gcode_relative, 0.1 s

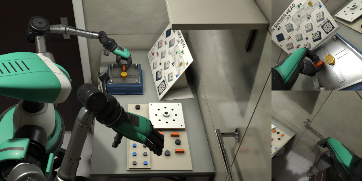R 439 -272 485, 0 0 -100, 100 0 0, 96, tips 15 -12 123, 21 106 124, 4 106 125, -13 107 122, -28 104 102. L 380 566 76, 2 1 -100, -100 -5 -2, 7, tips 16 -35 124, 24 -57 125, 6 -58 125, -10 -43 56, -22 -42 51. Base. Camera 427 -762 1154, 1 72 -69, 100 -1 1

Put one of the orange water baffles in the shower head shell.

T2 G91 G1 X0.4 Y-0.2 Z-0.8 A0.0 B0.0 C-0.5 S0.0
